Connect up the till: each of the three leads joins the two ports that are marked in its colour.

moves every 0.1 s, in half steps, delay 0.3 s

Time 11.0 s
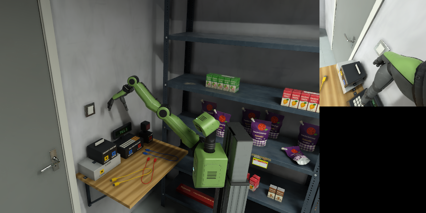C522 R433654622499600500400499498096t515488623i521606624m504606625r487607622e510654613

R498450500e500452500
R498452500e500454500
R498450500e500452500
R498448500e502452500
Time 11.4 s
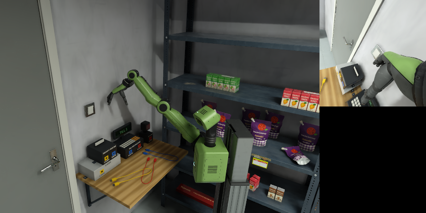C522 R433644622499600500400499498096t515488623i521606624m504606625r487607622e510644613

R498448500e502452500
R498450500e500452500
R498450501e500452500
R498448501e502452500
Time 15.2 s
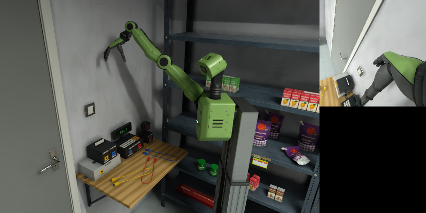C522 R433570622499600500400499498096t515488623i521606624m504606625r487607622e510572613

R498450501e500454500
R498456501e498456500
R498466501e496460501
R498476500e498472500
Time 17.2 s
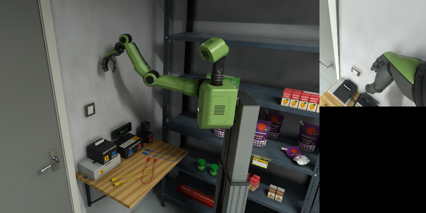C522 R421592627494598484411502545045t515517624i521575625m504578625r488578622e490599617

R513606507485536502500t501515498i500492499m500495499
R516606508485536502500t500502500i500499500m500499500
R521606507485536502500i500501500
R525606506485536502500
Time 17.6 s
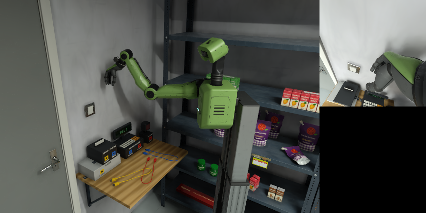C522 R421615629485596477425504566038t515520624i521572625m504573625r488573622e491623620

R530604505484536500500m500501500
R532602504484536500500
R536600503484536500500
R539600502484536500500
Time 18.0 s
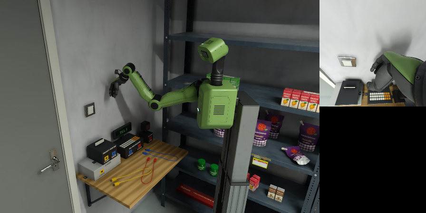C522 R425636630476593472445511582035t515522624i521572625m504572625r488573622e497643622

R541600500484536498500
R543596501484536498500
R546594499484536496500
R548592498484536496500
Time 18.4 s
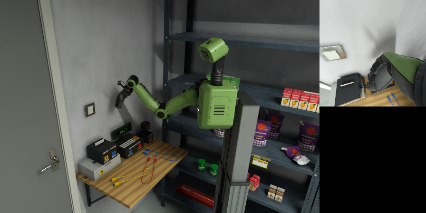C522 R432657631468589468468521592035t515522624i521572625m504572625r488573622e508659624

R549590496484536496500
R551588494484538496500
R551588494487538495500
R551586492487536493500
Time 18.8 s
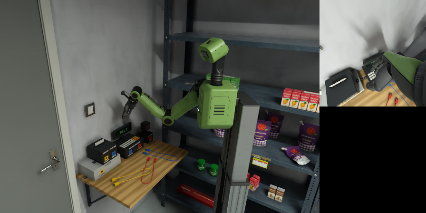C522 R441676631462587468492531595035t515522624i521572625m504572625r488573622e519671625

R551582492487536493500
R554580491487538493500
R556580489488538491500
R555576487490536491500
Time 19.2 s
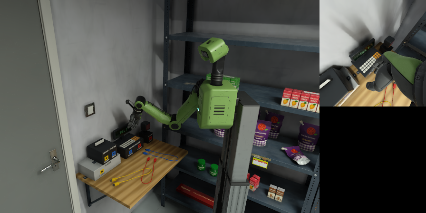C522 R451694629457585470518540590035t515522624i521572625m504572625r488573622e531679624

R555574487490536491500
R555574487492538490500
R557572486493538488500
R556568483493538488500
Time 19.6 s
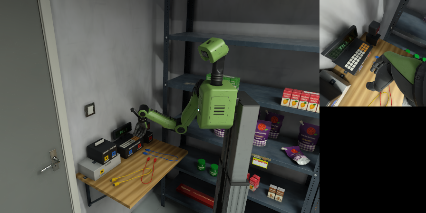C522 R463710627454585475543545578035t515522624i521572625m504572625r488573622e541685621

R554566481495536488500
R554564481495536488500
R554562481497536487500
R555560479498538485500
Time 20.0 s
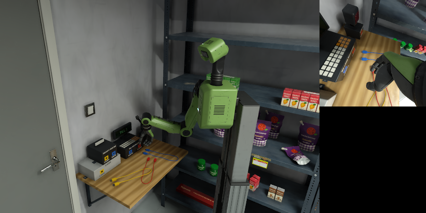C522 R474725625455588483566545561035t515522624i521572625m504572625r488573622e549689618

R553558478498538485500
R549556477500536484500
R547550477500534484500
R542542480501528486500
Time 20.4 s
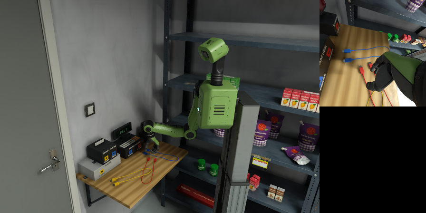C522 R484736622460591491581540543035t515522624i521572625m504572625r488573622e555691613

R533530485502520490500
R517514492
hold
R499500498500500500500
